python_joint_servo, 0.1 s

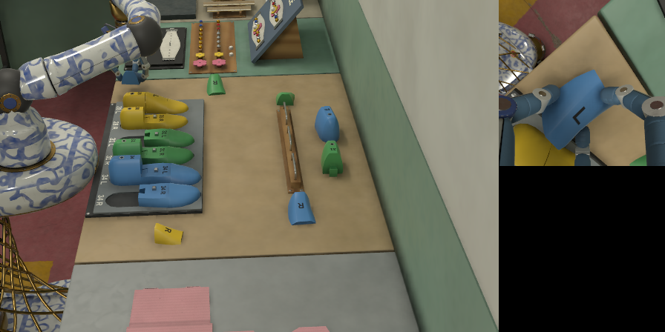R joints -16 77 88 96 102 -85 -90, 281 448 61, 1 3 -100, 93 37 2, 53, tips 0 -36 146, 27 16 145, -31 19 146. Torso joints 488. Base. Camera 586 -1558 1078, 1 83 -56, 100 -3 -2
arm.servo_j([-0.285, 1.343, 1.534, 1.674, 1.774, -1.490, -1.573])
arm.gripper.move(0.053)
arm.move_thumb(0.000, -0.036, 0.146)
arm.move_index(0.027, 0.016, 0.145)
arm.move_middle(-0.031, 0.019, 0.146)
torso.move(0.488)
base.move(0.000, 0.000, 0.000)

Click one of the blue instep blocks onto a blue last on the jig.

arm.servo_j([-0.218, 1.259, 1.610, 1.706, 1.862, -1.545, -1.460])
arm.gripper.move(0.035)
arm.move_thumb(0.000, -0.026, 0.144)
arm.move_index(0.021, 0.012, 0.144)
arm.move_middle(-0.022, 0.009, 0.143)
